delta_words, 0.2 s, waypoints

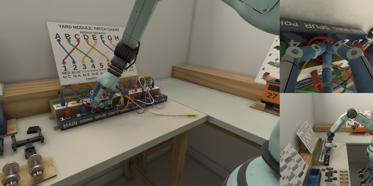R -169 272 603, -47 86 -20, -77 -51 -39, 2, tips 0 -9 145, 6 3 145, -10 7 147. Base. Camera 326, 1 33 94, 100 -4 0

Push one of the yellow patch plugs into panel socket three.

R near 4 cw 7 close 2t500506497i492495495m511493494 B499500500
